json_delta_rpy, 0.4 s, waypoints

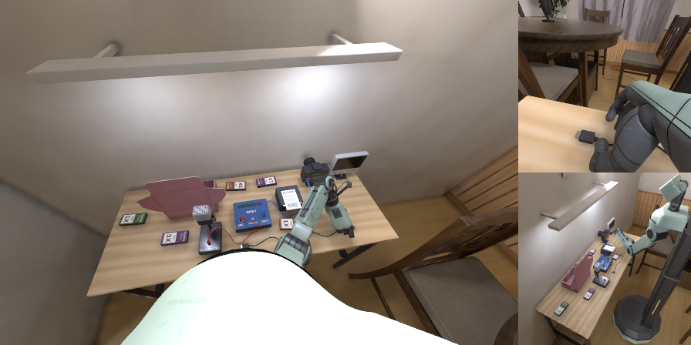R 355 -496 42, -6 -49 -87, -99 12 0, 20, tips 22 29 128, 22 84 131, 8 52 90, -13 49 80. Base. Camera 105 -15 852, 63 -12 -77, -19 -98 0

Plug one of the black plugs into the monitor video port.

{"arm": {"position": {"x": -5.2, "y": -29.9, "z": -44.1}, "rotation": {"roll": 0.0, "pitch": -0.3, "yaw": 5.7}, "thumb": {"thumb_x": 0.0, "thumb_y": -0.2, "thumb_z": 0.0}, "index": {"index_x": -0.4, "index_y": 0.0, "index_z": -0.1}, "middle": {"middle_x": -0.2, "middle_y": 0.6, "middle_z": -0.4}, "ring": {"ring_x": 0.0, "ring_y": 0.0, "ring_z": 0.1}}}
